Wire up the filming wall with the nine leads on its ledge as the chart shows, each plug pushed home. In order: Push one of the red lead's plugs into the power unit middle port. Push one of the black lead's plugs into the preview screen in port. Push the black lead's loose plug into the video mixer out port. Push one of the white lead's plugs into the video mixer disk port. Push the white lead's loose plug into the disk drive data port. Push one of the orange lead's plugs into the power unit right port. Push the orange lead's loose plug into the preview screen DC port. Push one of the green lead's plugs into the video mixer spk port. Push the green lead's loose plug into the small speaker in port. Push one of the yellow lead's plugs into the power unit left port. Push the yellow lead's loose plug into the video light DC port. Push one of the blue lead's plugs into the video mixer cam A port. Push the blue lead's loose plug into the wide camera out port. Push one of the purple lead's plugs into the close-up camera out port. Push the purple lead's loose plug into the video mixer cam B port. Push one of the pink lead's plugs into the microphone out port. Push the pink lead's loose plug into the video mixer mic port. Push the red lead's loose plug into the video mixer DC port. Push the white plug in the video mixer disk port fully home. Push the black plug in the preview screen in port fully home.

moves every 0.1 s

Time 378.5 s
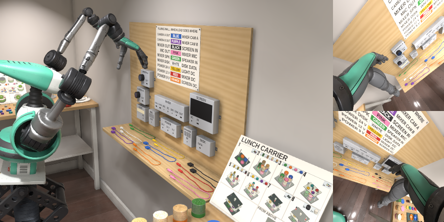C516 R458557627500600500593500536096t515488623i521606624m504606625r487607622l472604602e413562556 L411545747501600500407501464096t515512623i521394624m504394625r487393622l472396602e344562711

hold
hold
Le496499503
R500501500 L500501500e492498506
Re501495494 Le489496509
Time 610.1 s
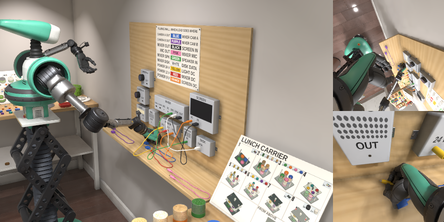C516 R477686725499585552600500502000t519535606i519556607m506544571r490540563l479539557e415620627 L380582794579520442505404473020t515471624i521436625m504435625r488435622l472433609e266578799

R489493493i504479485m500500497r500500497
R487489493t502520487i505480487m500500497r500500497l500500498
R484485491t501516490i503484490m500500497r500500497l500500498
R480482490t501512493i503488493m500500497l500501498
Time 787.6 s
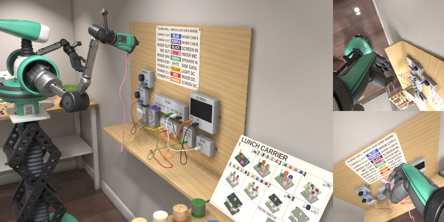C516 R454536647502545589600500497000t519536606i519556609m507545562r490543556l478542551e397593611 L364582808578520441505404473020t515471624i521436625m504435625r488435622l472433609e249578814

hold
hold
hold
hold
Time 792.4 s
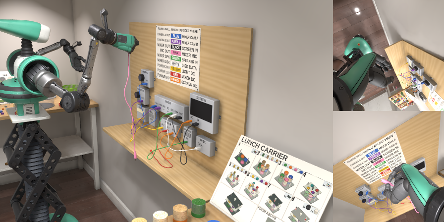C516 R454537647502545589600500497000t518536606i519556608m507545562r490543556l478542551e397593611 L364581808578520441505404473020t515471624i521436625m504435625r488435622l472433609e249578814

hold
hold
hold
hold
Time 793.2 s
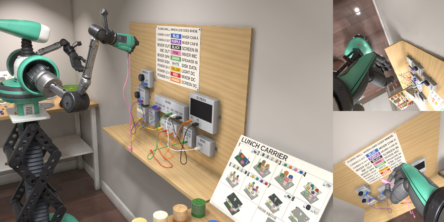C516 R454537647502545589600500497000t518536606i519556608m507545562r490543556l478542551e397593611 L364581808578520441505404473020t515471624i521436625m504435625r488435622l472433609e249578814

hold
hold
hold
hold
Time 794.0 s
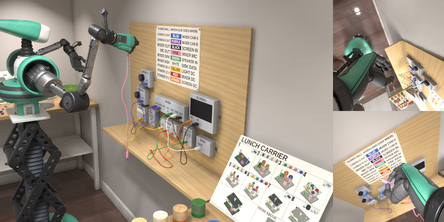C516 R454537647502545589600500497000t518536606i519556608m507545562r490543556l478542551e397593611 L364581808578520441505404473020t515471624i521436625m504435625r488435622l472433609e249578814

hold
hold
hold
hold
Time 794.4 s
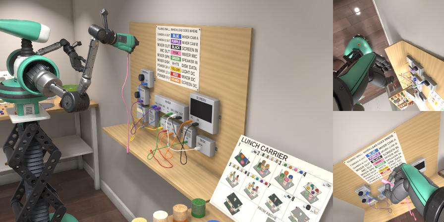C516 R454537647502545589600500497000t518536606i519556608m507545562r490543556l478542551e397593611 L364581808578520441505404473020t515471624i521436625m504435625r488435622l472433609e249578814

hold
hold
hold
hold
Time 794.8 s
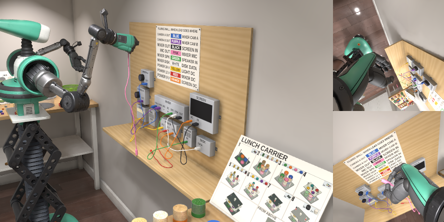C516 R454537647502545589600500497000t518536606i519556608m507545562r490543556l478542551e397593611 L364581808578520441505404473020t515471624i521436625m504435625r488435622l472433609e249578814

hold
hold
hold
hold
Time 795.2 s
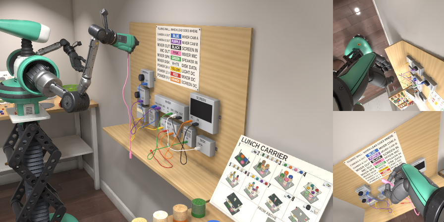C516 R454537647502545589600500497000t518536606i519556608m507545562r490543556l478542551e397593611 L364581808578520441505404473020t515471624i521436625m504435625r488435622l472433609e249578814

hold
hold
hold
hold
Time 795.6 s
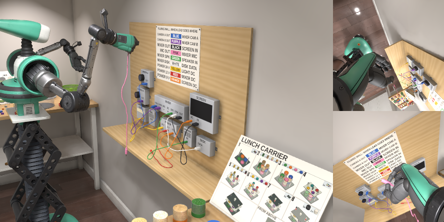C516 R454537647502545589600500497000t518536606i519556608m507545562r490543556l478542551e397593611 L364581808578520441505404473020t515471624i521436625m504435625r488435622l472433609e249578814

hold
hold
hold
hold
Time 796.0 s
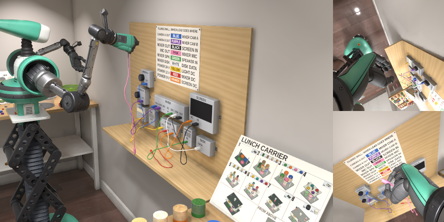C516 R454537647502545589600500497000t518536606i519556608m507545562r490543556l478542551e397593611 L364581808578520441505404473020t515471624i521436625m504435625r488435622l472433609e249578814

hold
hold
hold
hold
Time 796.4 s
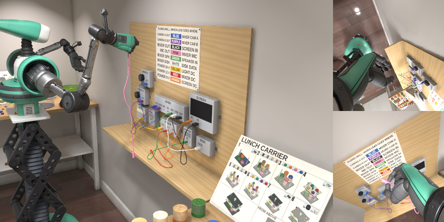C516 R454537647502545589600500497000t518536606i519556608m507545562r490543556l478542551e397593611 L364581808578520441505404473020t515471624i521436625m504435625r488435622l472433609e249578814

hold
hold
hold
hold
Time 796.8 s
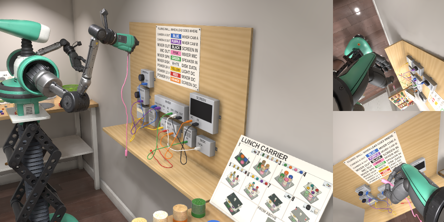C516 R454537647502545589600500497000t518536606i519556608m507545562r490543556l478542551e397593611 L364581808578520441505404473020t515471624i521436625m504435625r488435622l472433609e249578814

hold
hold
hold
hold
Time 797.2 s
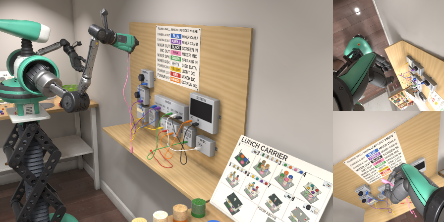C516 R454537647502545589600500497000t518536606i519556608m507545562r490543556l478542551e397593611 L364581808578520441505404473020t515471624i521436625m504435625r488435622l472433609e249578814

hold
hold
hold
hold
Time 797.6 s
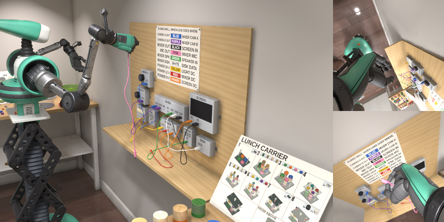C516 R454537647502545589600500497000t518536606i519556608m507545562r490543556l478542551e397593611 L364581808578520441505404473020t515471624i521436625m504435625r488435622l472433609e249578814

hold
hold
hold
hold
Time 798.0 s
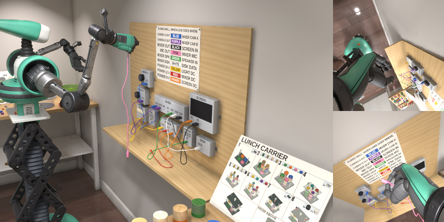C516 R454537647502545589600500497000t518536606i519556608m507545562r490543556l478542551e397593611 L364581808578520441505404473020t515471624i521436625m504435625r488435622l472433609e249578814

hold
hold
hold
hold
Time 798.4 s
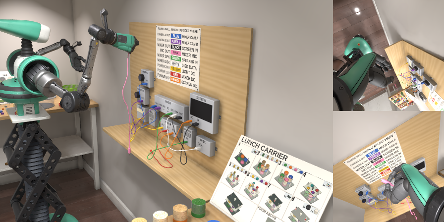C516 R454537647502545589600500497000t518536606i519556608m507545562r490543556l478542551e397593611 L364581808578520441505404473020t515471624i521436625m504435625r488435622l472433609e249578814

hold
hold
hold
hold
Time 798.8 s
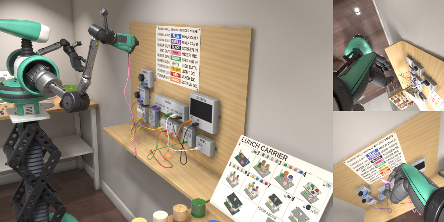C516 R454537647502545589600500497000t518536606i519556608m507545562r490543556l478542551e397593611 L364581808578520441505404473020t515471624i521436625m504435625r488435622l472433609e249578814

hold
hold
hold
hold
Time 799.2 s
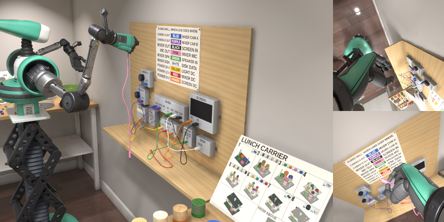C516 R454537647502545589600500497000t518536606i519556608m507545562r490543556l478542551e397593611 L364581808578520441505404473020t515471624i521436625m504435625r488435622l472433609e249578814

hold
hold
Rt499510495i502489493
hold
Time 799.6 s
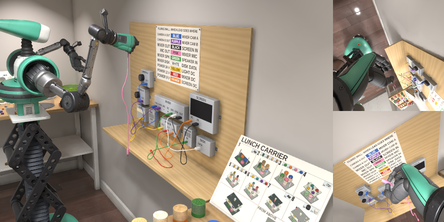C516 R454537647502545589600500497000t518536606i519556608m507545562r490543556l478542551e397593611 L364581808578520441505404473020t515471624i521436625m504435625r488435622l472433609e249578814

hold
hold
hold
hold
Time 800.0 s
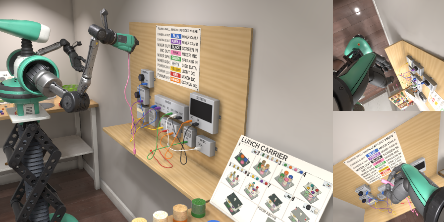C516 R454537647502545589600500497000t517536606i519556608m507545562r490543556l478542551e397593611 L364581808578520441505404473020t515471624i521436625m504435625r488435622l472433609e249578814

hold
hold
hold
hold
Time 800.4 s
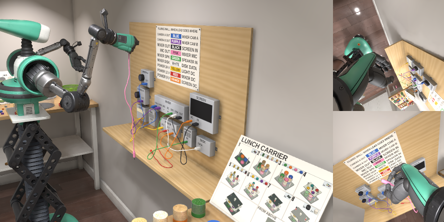C516 R454537647502545589600500497000t517536606i519556608m507545562r490543556l478542551e397593611 L364581808578520441505404473020t515471624i521436625m504435625r488435622l472433609e249578814

Rt502511494i502489492
hold
hold
hold
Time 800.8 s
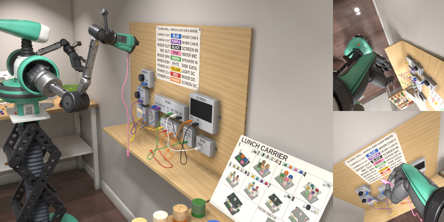C516 R454537647502545589600500497000t518536606i519556608m507545562r490543556l478542551e397593611 L364581808578520441505404473020t515471624i521436625m504435625r488435622l472433609e249578814

hold
hold
hold
hold
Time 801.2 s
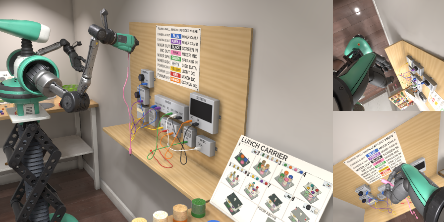C516 R454537647502545589600500497000t518536606i519556608m507545562r490543556l478542551e397593611 L364581808578520441505404473020t515471624i521436625m504435625r488435622l472433609e249578814

hold
hold
hold
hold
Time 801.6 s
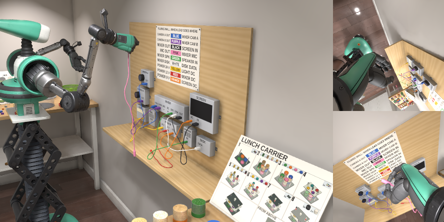C516 R454537647502545589600500497000t518536606i519556608m507545562r490543556l478542551e397593611 L364581808578520441505404473020t515471624i521436625m504435625r488435622l472433609e249578814

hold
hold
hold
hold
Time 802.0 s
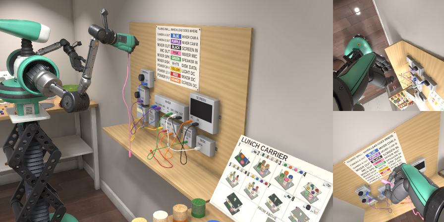C516 R454537647502545589600500497000t518536606i519556608m507545562r490543556l478542551e397593611 L364581808578520441505404473020t515471624i521436625m504435625r488435622l472433609e249578814

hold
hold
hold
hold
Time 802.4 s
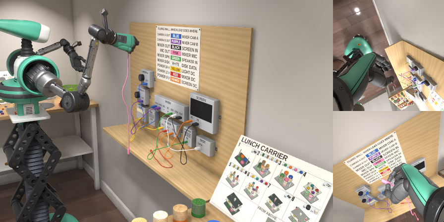C516 R454537647502545589600500497000t518536606i519556608m507545562r490543556l478542551e397593611 L364581808578520441505404473020t515471624i521436625m504435625r488435622l472433609e249578814

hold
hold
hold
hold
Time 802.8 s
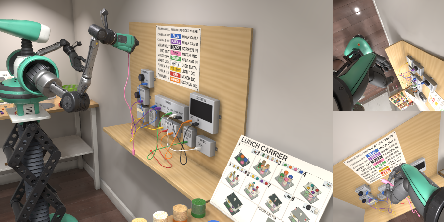C516 R454537647502545589600500497000t518536606i519556608m507545562r490543556l478542551e397593611 L364581808578520441505404473020t515471624i521436625m504435625r488435622l472433609e249578814

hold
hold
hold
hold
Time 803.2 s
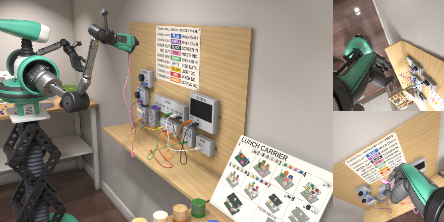C516 R454537647502545589600500497000t518536606i519556608m507545562r490543556l478542551e397593611 L364581808578520441505404473020t515471624i521436625m504435625r488435622l472433609e249578814

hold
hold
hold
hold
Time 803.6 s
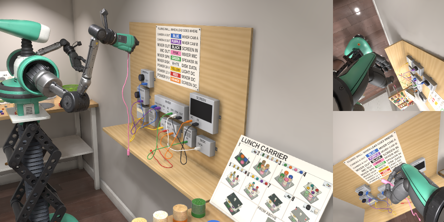C516 R454537647502545589600500497000t518536606i519556608m507545562r490543556l478542551e397593611 L364581808578520441505404473020t515471624i521436625m504435625r488435622l472433609e249578814

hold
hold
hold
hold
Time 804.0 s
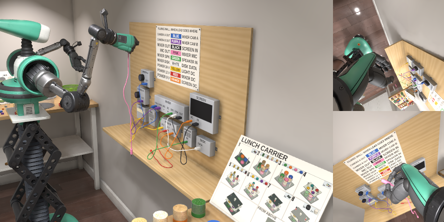C516 R454537647502545589600500497000t518536606i519556608m507545562r490543556l478542551e397593611 L364581808578520441505404473020t515471624i521436625m504435625r488435622l472433609e249578814

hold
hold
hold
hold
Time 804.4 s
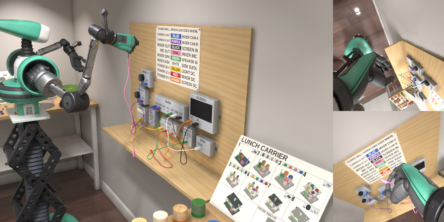C516 R454537647502545589600500497000t518536606i519556608m507545562r490543556l478542551e397593611 L364581808578520441505404473020t515471624i521436625m504435625r488435622l472433609e249578814

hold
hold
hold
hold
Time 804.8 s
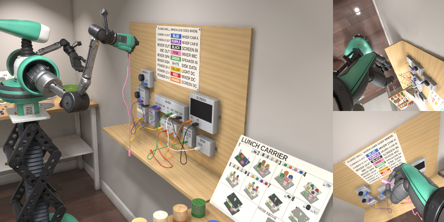C516 R454537647502545589600500497000t518536606i519556608m507545562r490543556l478542551e397593611 L364581808578520441505404473020t515471624i521436625m504435625r488435622l472433609e249578814

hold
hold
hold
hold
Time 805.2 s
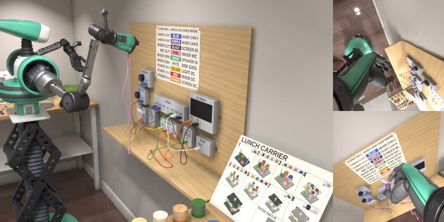C516 R454537647502545589600500497000t518536606i519556608m507545562r490543556l478542551e397593611 L364581808578520441505404473020t515471624i521436625m504435625r488435622l472433609e249578814

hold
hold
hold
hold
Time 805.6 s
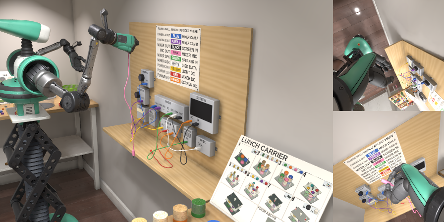C516 R454537647502545589600500497000t518536606i519556608m507545562r490543556l478542551e397593611 L364581808578520441505404473020t515471624i521436625m504435625r488435622l472433609e249578814

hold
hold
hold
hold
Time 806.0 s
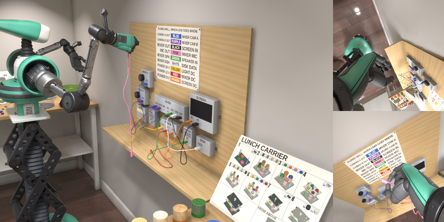C516 R454537647502545589600500497000t518536606i519556608m507545562r490543556l478542551e397593611 L364581808578520441505404473020t515471624i521436625m504435625r488435622l472433609e249578814

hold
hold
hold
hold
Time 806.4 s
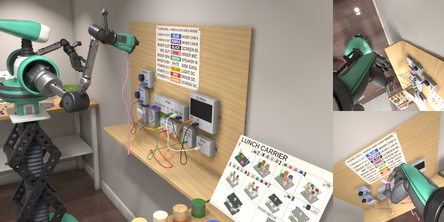C516 R454537647502545589600500497000t518536606i519556608m507545562r490543556l478542551e397593611 L364581808578520441505404473020t515471624i521436625m504435625r488435622l472433609e249578814

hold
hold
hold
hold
